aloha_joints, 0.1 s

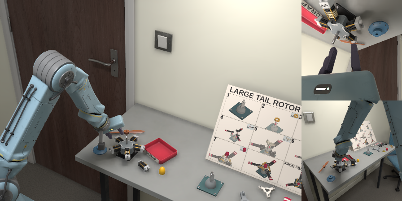R joints 31 29 27 126 -102 14 41, 545 -79 110, 48 -8 -87, -56 74 -37, 38. Torso joints 510. Camera -461 -842 1092, 73 42 -54, 51 -86 2
[0.535, 0.501, 0.468, 2.201, -1.785, 0.249, 0.723, 0.53, 0.510]

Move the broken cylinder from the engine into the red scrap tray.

[0.631, 0.514, 0.520, 2.182, -1.604, 0.179, 0.989, 0.53, 0.510]
